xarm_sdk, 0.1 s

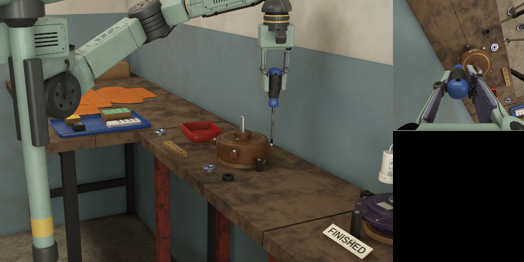R 691 -302 1020, 3 1 -100, -70 72 -2, 31. Base. Camera -400 -1068 1282, 69 66 -28, 69 -72 0
arm.set_servo_cartesian([691.2, -301.8, 1019.9, -179.1, 1.5, -135.7])
arm.set_gripper_position(217)
base.move(0.0, 0.0, 0.0)

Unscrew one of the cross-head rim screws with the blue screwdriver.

arm.set_servo_cartesian([692.6, -301.8, 1017.9, -179.1, 1.5, -106.7])
arm.set_gripper_position(153)
